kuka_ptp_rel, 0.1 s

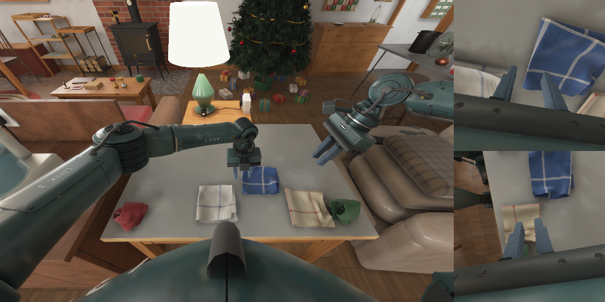R joints 112 65 -117 105 -65 71 -61, 431 -264 970, -3 34 -94, 100 9 0, 18. L joints 76 -1 -96 63 -99 76 66, 490 -60 813, 0 -4 -100, 1 -100 4, 40. Torso joints 389. Base. Head 0 45. Camera 111 0 1319, 71 0 -71, 0 -100 0

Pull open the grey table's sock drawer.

L: PTP_REL {A1 -0.22, A2 -1.34, A3 0.08, A4 -2.50, A5 0.18, A6 -0.13, A7 -1.18}
